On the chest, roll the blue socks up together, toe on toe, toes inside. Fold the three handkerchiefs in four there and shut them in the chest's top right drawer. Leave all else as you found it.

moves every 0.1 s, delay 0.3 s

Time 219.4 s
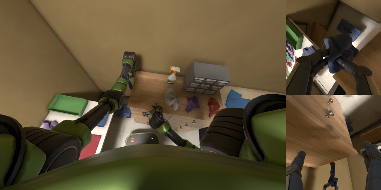C563 R515693315468585542424503435126t500425645i512574646m488574647e583645221 L462680387450585485582552523007t500512644i512487647m488489648e458626307

L499533498501503497500
L502532497501503497500
L504528497501503498500
L509521497
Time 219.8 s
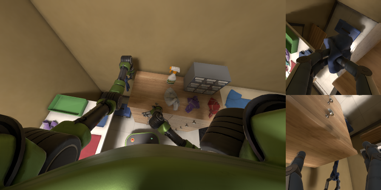C563 R516693315468585542424503435126t500425645i512574646m488574647e584645221 L458689387452587487584550522007t500512644i512487647m488489648e455627305

L515514496
L523509495
L529506495
L532503495
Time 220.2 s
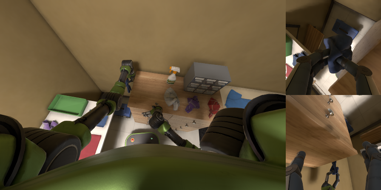C563 R516693315468585542424503435126t500425645i512574646m488574647e584645221 L460698387454588489586548520007t500512644i512487647m488489648e455628305

L533502495
L531501495500500499500
L529500495
L527500494
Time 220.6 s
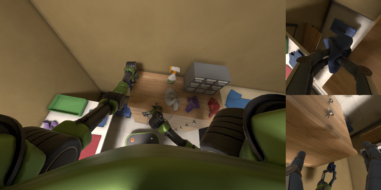C563 R515693315468585542424503435126t500425645i512574646m488574647e584645221 L468700385453588489586548520007t500512644i512487647m488489648e458627305

L525499494
L524499494
L524499495
L523499495
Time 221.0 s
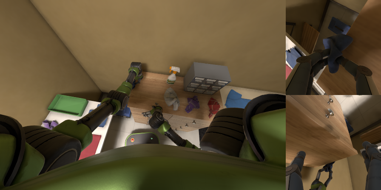C563 R515693315468585542424503435126t500425645i512574646m488574647e583645221 L478701384454588489586547520007t500512644i512487647m488489648e463625306

L521499496
L515500496
hold
hold
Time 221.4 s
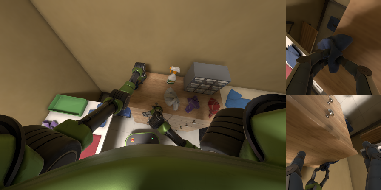C563 R515693315468585542424503435126t500425645i512574646m488574647e583645221 L484700383454588489586547520007t500512644i512487647m488489648e466624306

hold
L499499499
hold
hold
